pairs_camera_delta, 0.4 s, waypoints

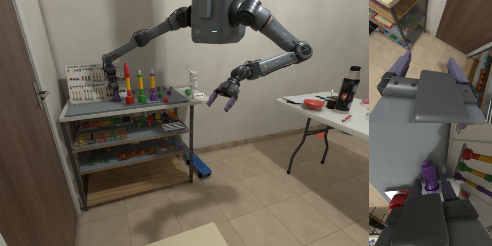R -521 -200 1572, 9 89 45, -47 -36 81, 50. L 158 -81 966, -56 79 -24, -69 -29 66, 94. Base. Camera 1326, 0 -91 -41

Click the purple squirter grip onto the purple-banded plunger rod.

R: position x=+0 y=+16 z=+7 rotation rx=-0.2 ry=-0.1 rz=+0.2 grip=-40 | L: position x=+0 y=+0 z=+0 | base forward=+0 left=+0 turn_left=+0.0
